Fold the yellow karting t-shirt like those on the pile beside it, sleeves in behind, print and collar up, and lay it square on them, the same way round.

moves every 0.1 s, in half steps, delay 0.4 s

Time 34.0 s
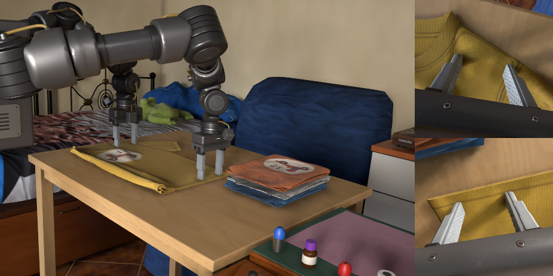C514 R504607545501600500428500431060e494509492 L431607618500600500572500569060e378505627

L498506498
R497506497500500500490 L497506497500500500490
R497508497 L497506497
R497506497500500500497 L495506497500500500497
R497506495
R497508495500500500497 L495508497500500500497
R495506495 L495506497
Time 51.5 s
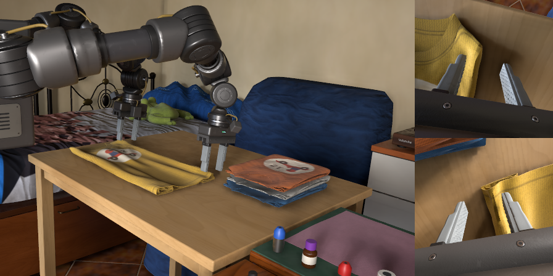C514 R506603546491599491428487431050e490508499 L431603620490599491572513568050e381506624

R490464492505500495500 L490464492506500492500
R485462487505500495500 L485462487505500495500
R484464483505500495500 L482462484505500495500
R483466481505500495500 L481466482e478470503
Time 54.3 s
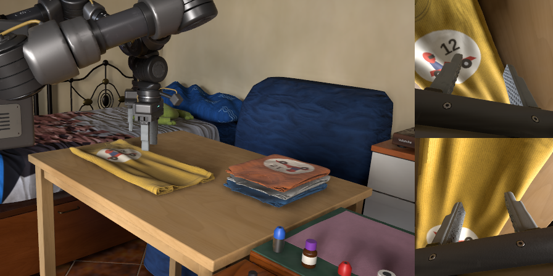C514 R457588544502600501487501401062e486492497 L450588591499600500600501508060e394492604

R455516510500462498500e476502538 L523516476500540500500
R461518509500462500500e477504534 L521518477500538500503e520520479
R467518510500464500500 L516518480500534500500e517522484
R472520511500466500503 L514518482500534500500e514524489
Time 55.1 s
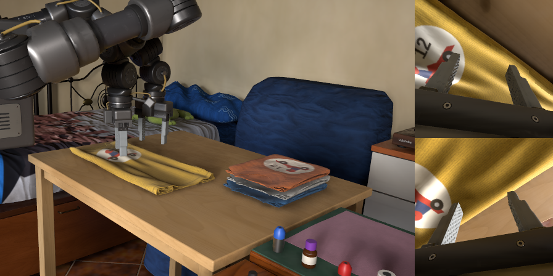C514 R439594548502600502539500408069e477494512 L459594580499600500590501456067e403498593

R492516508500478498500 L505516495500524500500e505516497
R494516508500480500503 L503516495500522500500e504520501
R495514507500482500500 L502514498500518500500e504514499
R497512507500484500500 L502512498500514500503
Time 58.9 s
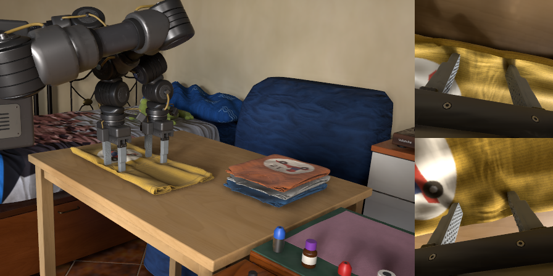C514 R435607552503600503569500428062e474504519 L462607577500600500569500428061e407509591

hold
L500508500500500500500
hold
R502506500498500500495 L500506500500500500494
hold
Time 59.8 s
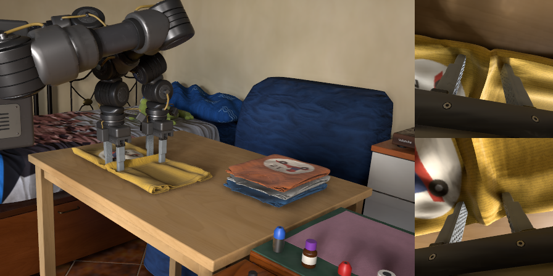C514 R435607552503600503569500428052e474504519 L462607577500600500569500428051e407509591

R502506500
L498506502
R502506500500500500494 L498506500500500502494
L500508500
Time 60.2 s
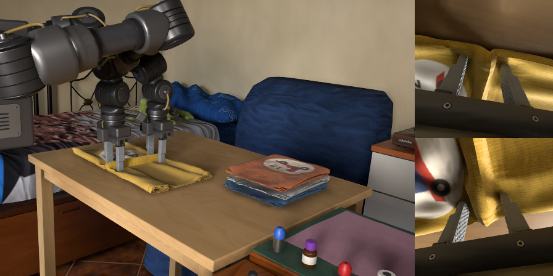C514 R435607552502600503569500428046e474504519 L462607577500600500569500428046e407509591

hold
L500506500498500500500
R500508500500500500495 L500506500498500500495
hold
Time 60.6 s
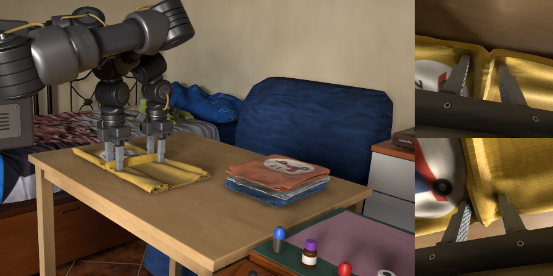C514 R435607552503600503569501428041e474504519 L462607577500600501569500428041e407509591

R500506500 L500508500
hold
R500506500498500500494 L500506500500500500494
hold
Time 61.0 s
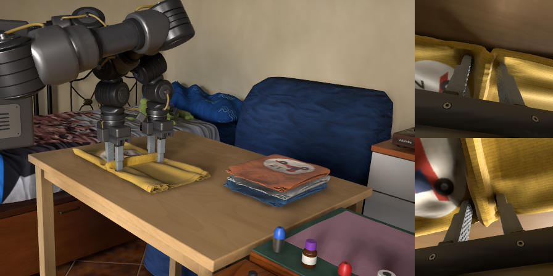C514 R435607552503600503569501428036e474504519 L462607577500600500569500428036e407509591

hold
R502508500500500500500
R502506500500500500494 L500508500500500500494
hold
hold
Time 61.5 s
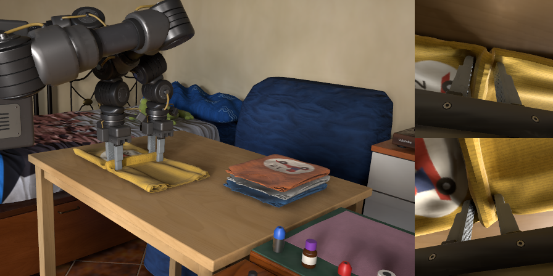C514 R435607552502600503569500428031e474504519 L462607577500600500569500428031e407509592

hold
R502508500500500500494 L500506502500500502495
hold
R502506500
hold
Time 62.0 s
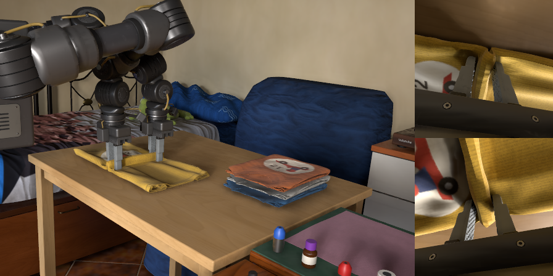C514 R435607552503600503569500428026e474504519 L462607577501600500569500428025e407509592

R500506500500500500494 L500508500500500500494
hold
R502508500 L500506500
hold
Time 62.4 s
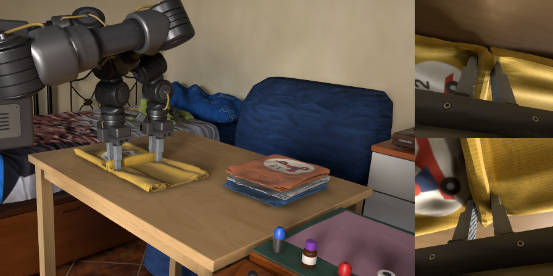C514 R435607552502600503569501428021e474504519 L462607577500600500569500428021e407509591

R502506500498500500494 L500508500498500500494
hold
hold
L500506500
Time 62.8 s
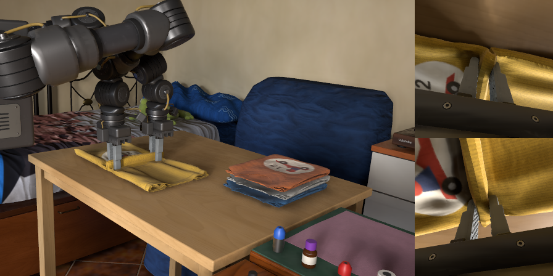C514 R435607552502600504569501428016e474504519 L462607577500600501569500428016e407509591

R500506500500500500495 L500506500500500500495
hold
hold
R502508500 L500508500
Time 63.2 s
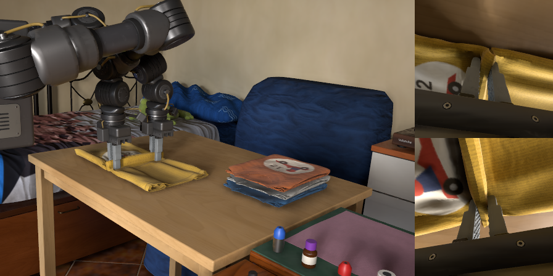C514 R435607552502600503569500428012e474504519 L462607577500600500569500428012e407509592

R502506500500500500495 L500508500500502502495
L500506500500502502495
R502508500
hold
L500508502
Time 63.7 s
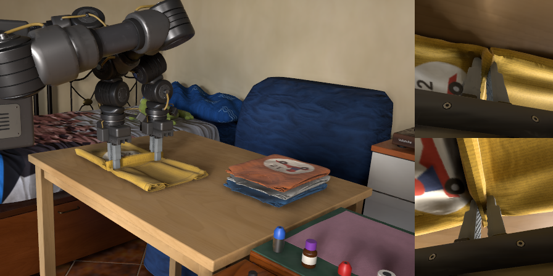C514 R435607552502600503569501428008e474504519 L462607577501600500569500428008e407509591

R502506500
hold
hold
hold
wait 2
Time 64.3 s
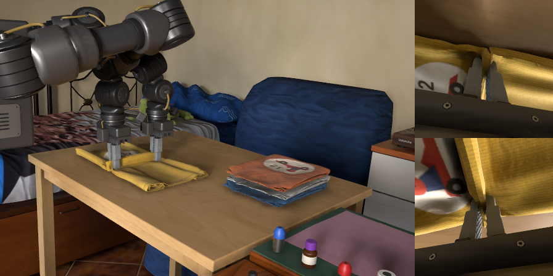C514 R435607552502600503569501428008e474504519 L462607577500600500569500427008e407509591

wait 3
R502498500 L500498500
R502488500 L500488502e495498507
R502478500 L500478502e494496510
R500470500 L498470500
R498464500 L498462498
R498460498 L500458498
R500456498 L500456500
R500452500 L500454502
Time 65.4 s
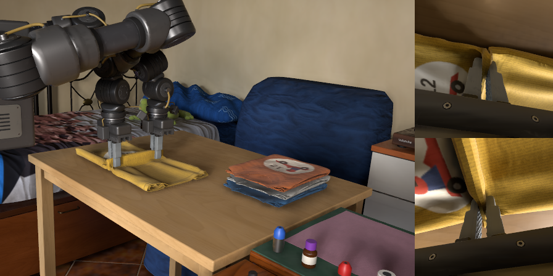C514 R435604552502600503569501428008e474501518 L462604577500600500569500427007e406508592

R500448500 L500450500
R500448500 L500446500
R500444500 L498442500
R500442500 L500442500
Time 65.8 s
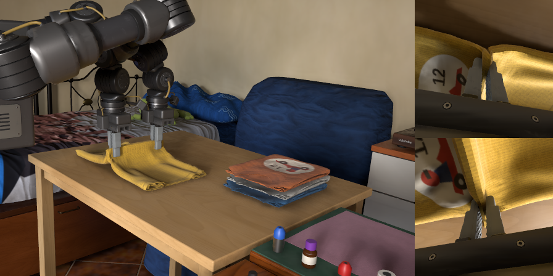C514 R435595552502600503569501428008e474494515 L462595577500600500569500427007e405502592

R500442500e489452478 L500440500500498500500
R500442500 L500440500
R500440500 L500440500
R498440498 L500440500e488460482
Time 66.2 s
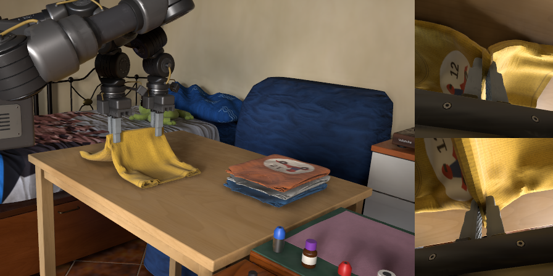C514 R435584552502600503569501428008e473486511 L462584577500600500569500427007e403495591

R500440500 L500440500e487458480
R500442500 L500442500e487462480
R500444500 L498444500
R498446500 L500446502
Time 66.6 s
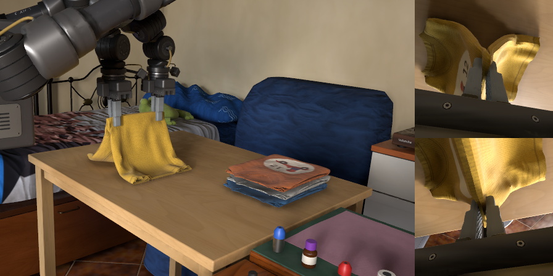C514 R435572552502600503569501428008e471477506 L462572578500600500569500428007e400487588

R500448500498502498500 L500448502
R500450500 L500450500
R500454500 L500454500
R500458500 L500456500
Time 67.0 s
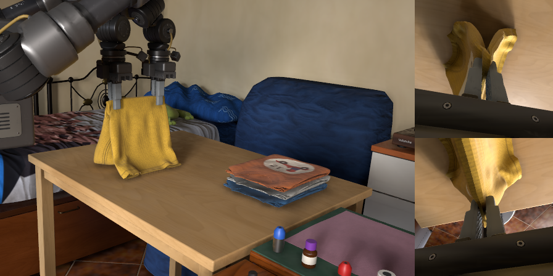C514 R435560552502600503569501428008e468470501 L462560578500600500569500428007e398480584

R500462500 L500462500
R498468500 L500466500
R498470500 L500472500
R500476500 L500476500
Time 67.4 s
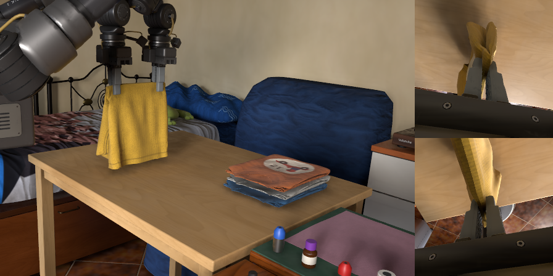C514 R435550552503600502569500427008e465465498 L462550578500600500569500428007e397476580

R500486500
hold
L500500500
hold
